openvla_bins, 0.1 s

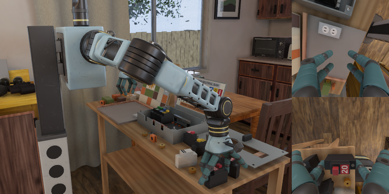R 237 248 814, 8 99 14, -88 14 -45, 112, tips 19 -92 115, 19 92 115, -19 44 133, -19 -45 132. L -107 -30 1451, 1 97 26, -70 20 -69, 35, tips 19 25 131, 19 -26 131, -19 -25 131, -19 25 131. Base. Camera 497, -2 -96 -26

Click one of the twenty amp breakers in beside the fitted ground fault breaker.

127 120 126 128 128 128 255 128 128 128 128 128 128 128 128 128 128 128 128 128 128 128 128 128 128 80 128 128 128 128 128 128 128 128 128 128 128 128 128 128 128
